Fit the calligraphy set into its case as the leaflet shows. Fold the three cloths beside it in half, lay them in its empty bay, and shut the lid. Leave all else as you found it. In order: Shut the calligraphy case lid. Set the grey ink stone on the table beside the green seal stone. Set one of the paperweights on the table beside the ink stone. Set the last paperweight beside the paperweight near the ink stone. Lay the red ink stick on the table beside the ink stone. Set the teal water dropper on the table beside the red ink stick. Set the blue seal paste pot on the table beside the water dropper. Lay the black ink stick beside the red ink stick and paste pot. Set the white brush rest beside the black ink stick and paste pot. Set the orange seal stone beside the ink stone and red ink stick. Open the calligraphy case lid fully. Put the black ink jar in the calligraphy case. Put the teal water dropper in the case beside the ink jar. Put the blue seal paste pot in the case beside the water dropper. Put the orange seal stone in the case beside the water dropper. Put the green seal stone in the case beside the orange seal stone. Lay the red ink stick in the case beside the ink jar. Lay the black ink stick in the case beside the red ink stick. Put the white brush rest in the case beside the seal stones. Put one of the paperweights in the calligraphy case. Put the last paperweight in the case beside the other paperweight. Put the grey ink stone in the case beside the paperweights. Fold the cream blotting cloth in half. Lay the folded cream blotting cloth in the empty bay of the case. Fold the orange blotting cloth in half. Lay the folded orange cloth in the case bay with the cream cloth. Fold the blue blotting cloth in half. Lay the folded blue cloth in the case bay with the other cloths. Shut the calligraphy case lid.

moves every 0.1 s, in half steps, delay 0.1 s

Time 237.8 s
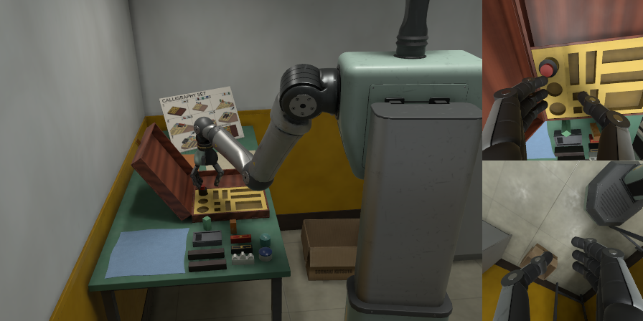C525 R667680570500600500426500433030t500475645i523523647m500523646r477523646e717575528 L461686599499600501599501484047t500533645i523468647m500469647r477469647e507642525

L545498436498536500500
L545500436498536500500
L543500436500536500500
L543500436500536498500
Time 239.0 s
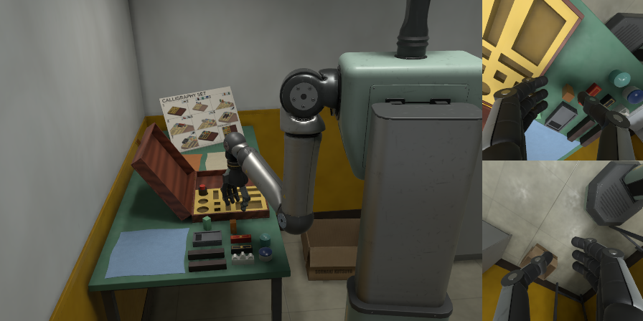C525 R667680570500600500426500433030t500475645i523523647m500523646r477523646e716575528 L490687559500600500555500416047t500533645i523468647m500469647r477469647e530654484

L545510445500536500500
L545510445500536500500e530488438
L545508447500536500500e528484438
L543510448500534498500e522480437
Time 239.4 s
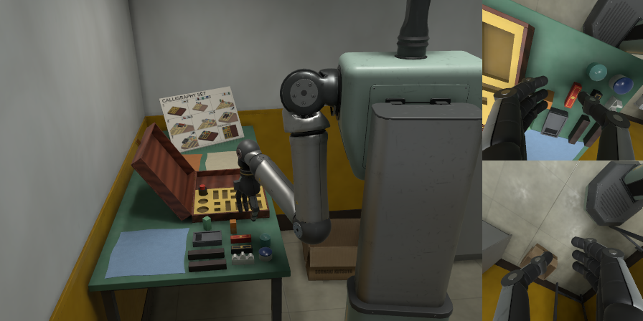C525 R667680570500600500426500433030t500475645i523523647m500523646r477523646e716575528 L500689547499600500530501405047t500533645i523468647m500469647r477469647e539653470

L541516450500530498500e509478435
L534518453498524500500e494478436
L524518463498516500500e488482451
L514516474500508500500e487486466
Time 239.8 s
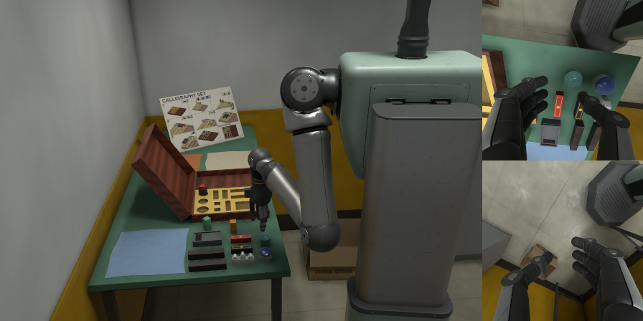C525 R667680570500600500426500433030t500475645i523523647m500523646r477523646e716575529 L509693537499600500508500400047t500533645i523468647m500469647r477469647e541647453

L509512483500504498500e489492478
L506508487500504498500e490494486
L503504492e489496490
L501502494e489498494
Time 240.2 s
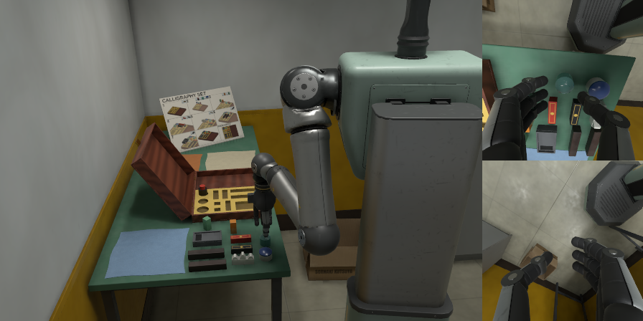C525 R667680570500600500426500433030t500475645i523523647m500523646r477523646e716575529 L511695534500600500505500400047t500533645i523468647m500469647r477469647e539645449

L501500496500500500500e492500499
hold
hold
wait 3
L496502499
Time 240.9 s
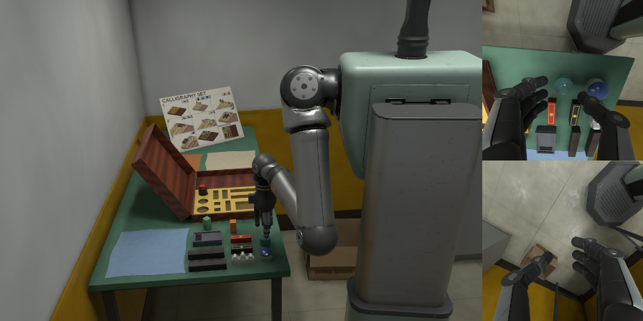C525 R667680570500600500426500433030t500475645i523523647m500523646r477523646e716575529 L511695534500600500505500400047t500533645i523468647m500469647r477469647e538645448

hold
hold
hold
L498508498
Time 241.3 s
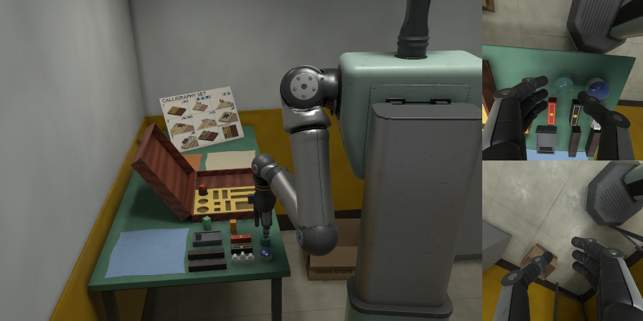C525 R667680570500600500426500433030t500475645i523523647m500523646r477523646e716575529 L511696534500600500505500400047t500533645i523468647m500469647r477469647e538645448

L498518498
L500528498
L500532498e504500503
L498528498e498502502
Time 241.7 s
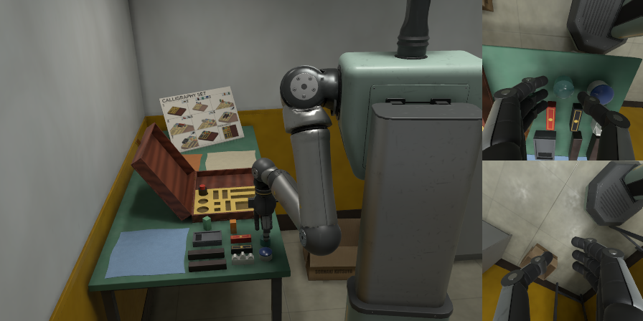C525 R667680570500600500426500433030t500475645i523523647m500523646r477523646e716575529 L511701534500600500505500400047t500533645i523468647m500469647r477469647e540645449

L496518497e496502501
L498512498e498502502
L498506498e500500502
L500504498e500500502
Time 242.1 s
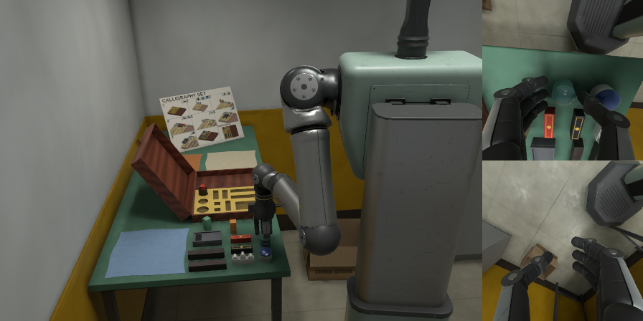C525 R667680570500600500426500433030t500475645i523523647m500523646r477523646e716575529 L511704534500600500505500400047t500533645i523468647m500469647r477469647e540645449

Le500500502
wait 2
Lt500496500i500504500m500504500r500504500
Lt500495500i500505500m500505500r500505500
L498498498t500495500i500505500m500505500r500505500
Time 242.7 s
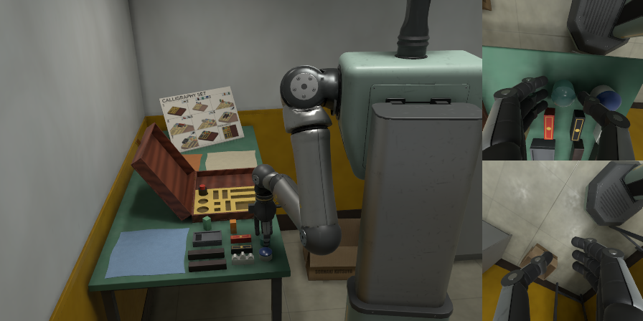C525 R667680570500600500426500433030t500475645i523523647m500523646r477523646e716575529 L511705534500600500505500400044t500532645i523470647m500470647r477470647e540645449

Lt500495500i500505500m500505500r500505500
Lt500495500i500505500m500505500r500505500
Lt500495500i500505500m500505500r500505500
Lt500500499i500505500m500501500r500505500
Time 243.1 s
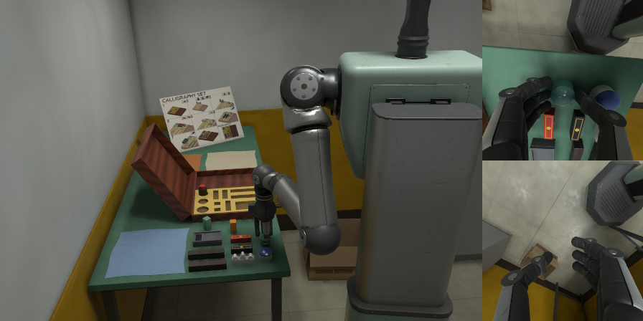C525 R667680570500600500426500433030t500475645i523523647m500523646r477523646e716575529 L511705534500600500505500400036t500528645i523475647m500475647r477475647e540645449

Lt500501500i500505500r500505500
Li500505500r500505500
Li500505500r500505500
Li500505500r500505500
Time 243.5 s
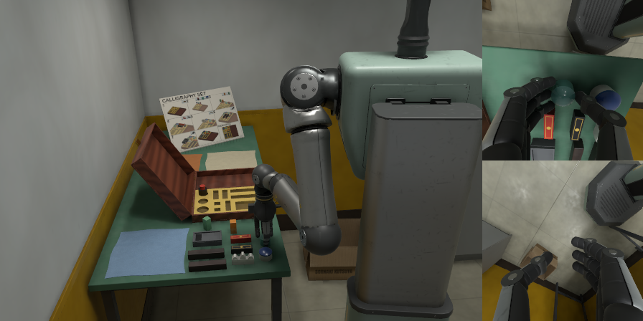C525 R667680570500600500426500433030t500475645i523523647m500523646r477523646e716575529 L511705534500600500505500400036t500529645i523482647m500475647r477482647e540645449

Li500505500r500505500
Li500505500r500505500
Li500505500r500506500
Li500506500r500506500
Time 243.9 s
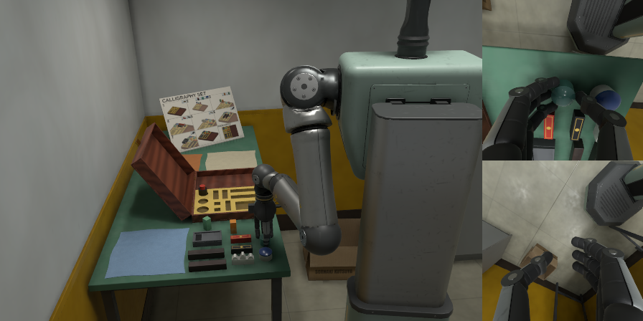C525 R667680570500600500426500433030t500475645i523523647m500523646r477523646e716575529 L511705534500600500505500400036t500529645i523487647m500475647r477487647e540645449

Li500501500r500506500
Lt500498499i500501499m500502499r500501499
Lt500493498i500503498m500504499r500502498
Lt500489497i500505498m500506499r500504498
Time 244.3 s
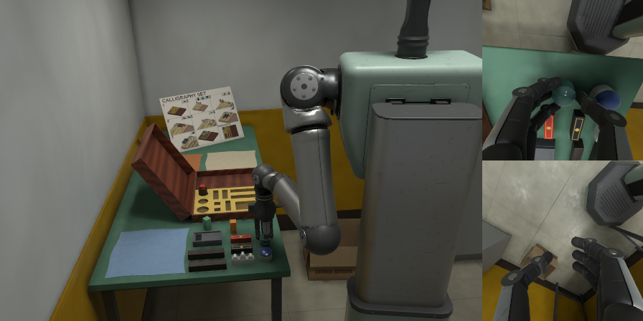C525 R667680570500600500426500433030t500475645i523523647m500523646r477523646e716575529 L511705534500600500505500400036t500529645i523489647m500475647r477491647e540645449

Lm500505499
hold
Lm500506499r500505498
hold
hold
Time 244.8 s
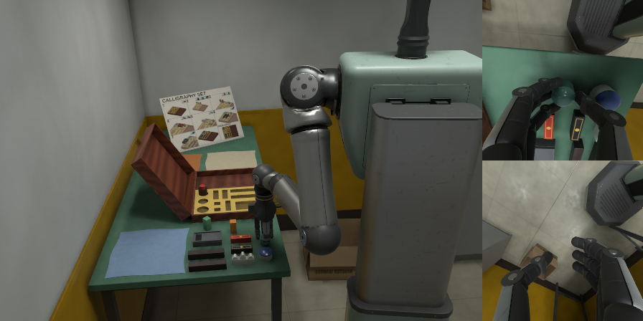C525 R667680570500600500426500433030t500475645i523523647m500523646r477523646e716575529 L511705534500600500505500400034t500527645i523490646m500476647r477491647e540645449

L498490498
L498480498
L498468498
L498458500
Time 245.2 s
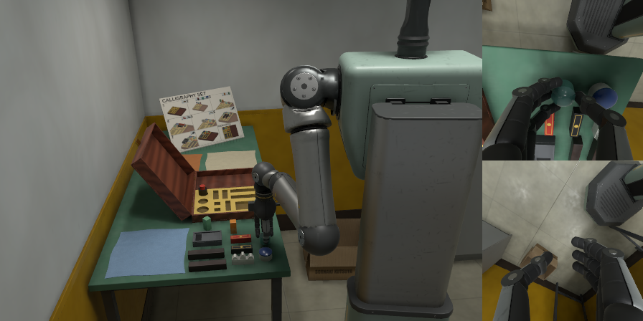C525 R667680570500600500426500433030t500475645i523523647m500523646r477523646e716575529 L511702534500600500505500400033t500527645i523490646m500476647r477491647e539645449

L495448505500498500500
L492448513498492500500t500490498m500506498
L481462529500480500500t500488497i500505499m500507498r500505498
L470482546500470500500t500487496i500506498m500508497r500506497
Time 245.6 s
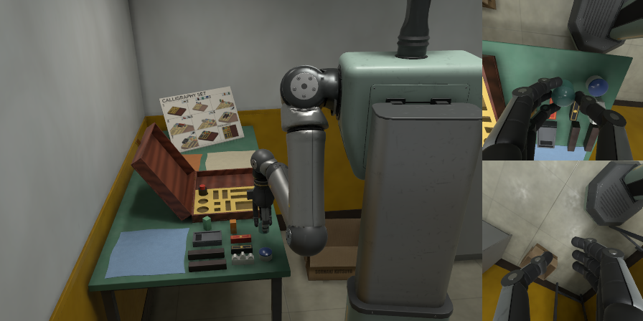C525 R667680570500600500426500433030t500475645i523523647m500523646r477523646e716575529 L510691536499600500509500400033t500527645i523490646m500476647r477491647e532645449

L467492553500464500500
L467494555500464500500
L467494553500464500500t500492498i500503498m500506498r500503499
L467494551500464500500
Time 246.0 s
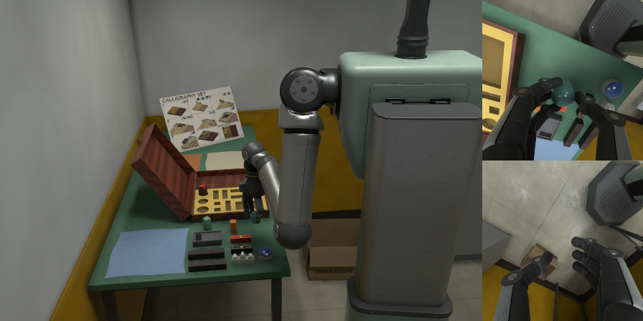C525 R667680571500600500426500433030t500475645i523523647m500523646r477523646e716575529 L503689548500600500535500406033t500527645i523491647m500476646r477492646e525650462

L467494553502464500500
L467494553502466500500i500504499
L465494551500466500500
L461494550500464500500
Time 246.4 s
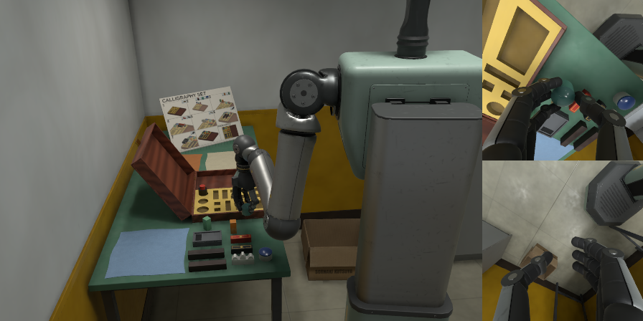C525 R667680570500600500426500433030t500475645i523523647m500523646r477523646e716575528 L496688560500600500559500419033t500527645i523490646m500476646r477492646e519652475

L454494549502464500500
L448496546502464500500
L442498545500464502500
L442498545500464502500t500491498
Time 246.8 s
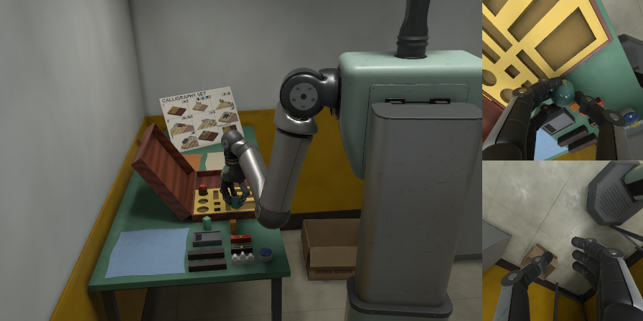C525 R667680570500600500426500433030t500475645i523523647m500523646r477523646e716575528 L485688571500600500579500439033t500527645i523490647m500476646r477492646e514652489

L442498545502464500500t500492498
L442498545502464500500t500491498
L442498545500464502500t500490497i500505498m500508498
L442498545500464502500t500488497r500505499
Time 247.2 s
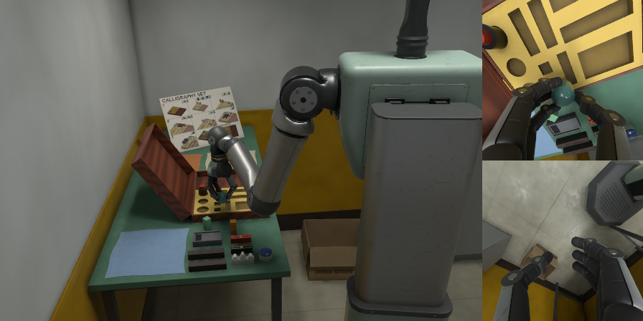C525 R667680571500600500426500433030t500475645i523523647m500523646r477523646e716575528 L472688581500600500593500463033t500527645i523490647m500476646r477492646e509650502

L444498546502464500500t500488496i500506498m500509498r500505498
L444498544502466500500t500487496
L451504539500468502500
L456510531502470502500
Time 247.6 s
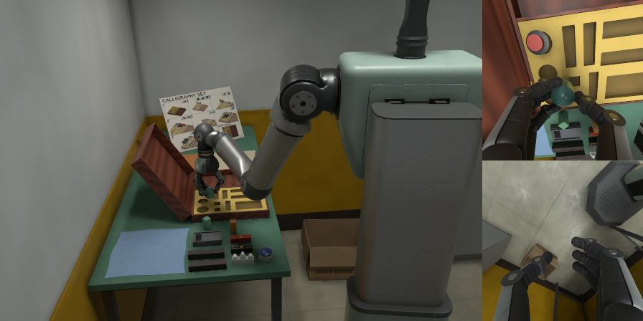C525 R667680571500600500426500433030t500475645i523523647m500523646r477523646e717575528 L460688591501600500599499489033t500526645i523490647m500476647r477492646e505645516

L471518518502480502500
L485520506500488502500
L494518499500494500500
L496514497502496500500t500490497i500505498r500504499
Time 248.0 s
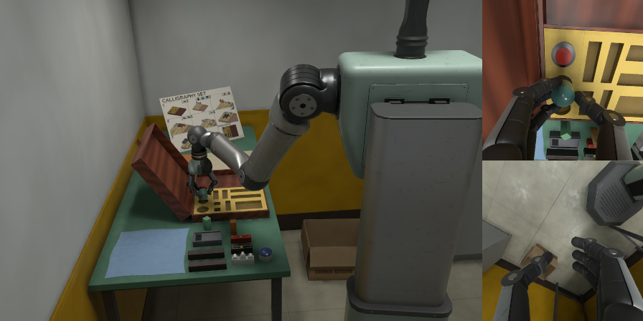C525 R667680571500600500426500433030t500475645i523523647m500523646r477523646e717575528 L454693595500600499600500503033t500526645i523491647m500476647r477492646e504641524

L498508498t500492498i500504498m500507498r500503499
L500504498
hold
Li500504499
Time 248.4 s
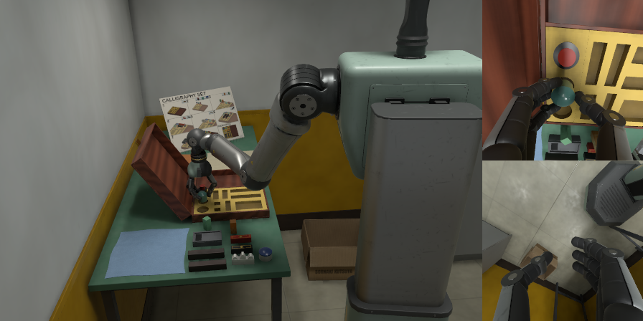C525 R667680571500600500426500433030t500475645i523523647m500523646r477523646e717575528 L453695595500600500600500504033t500527645i523490646m500476647r477492646e505641525

hold
hold
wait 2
L503496496
hold
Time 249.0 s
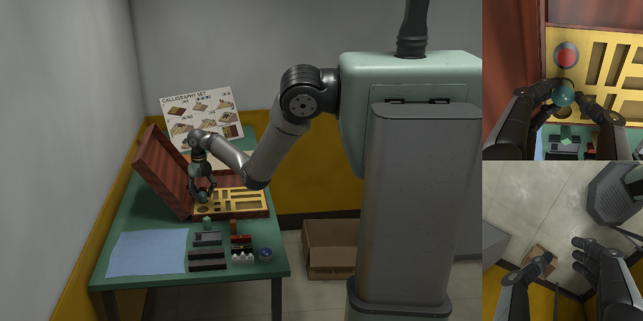C525 R667680571500600500426500433030t500475645i523523647m500523646r477523646e717575528 L453695595500600500600500504033t500527645i523490647m500476647r477492646e505641524

L502498498
L502498498
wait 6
L500498498
L500500500
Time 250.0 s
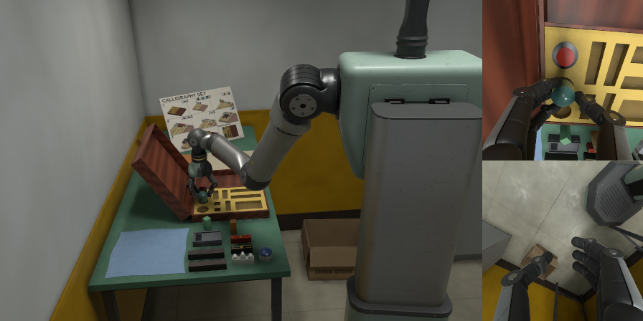C525 R667680571500600500426500433030t500475645i523523647m500523646r477523646e717575528 L454695595500600500600500504033t500527645i523490647m500476647r477492646e505641524

L500502500
L500504498
L500506498
L500508498
